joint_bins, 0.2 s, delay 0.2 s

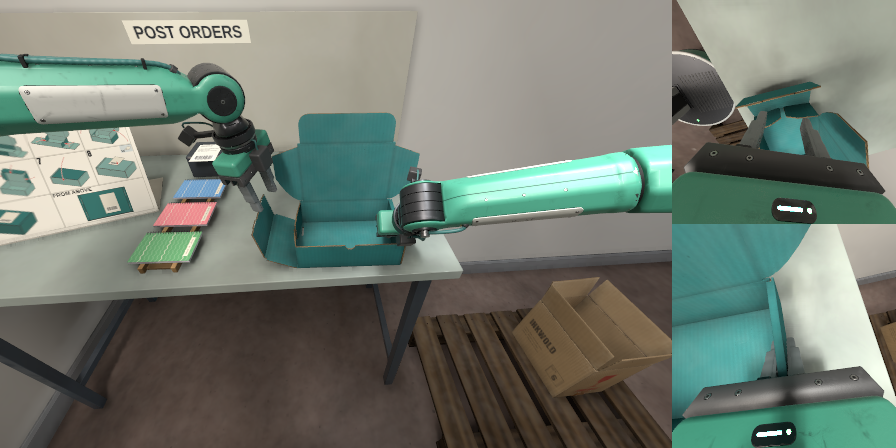R joints 108 36 -116 117 -122 64 -91, 613 -128 24, 58 4 -82, 6 -100 0, 10. L joints 121 40 -113 103 111 -72 129, 590 160 145, 12 -15 -98, 94 -31 16, 50. Torso joints 517. Base. Head 1 41. Camera 137 1 466, 75 1 -66, 2 -100 0

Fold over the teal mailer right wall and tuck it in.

126 118 131 120 131 136 138 20 119 146 136 126 125 137 67 116 128 128 128 128 128 128
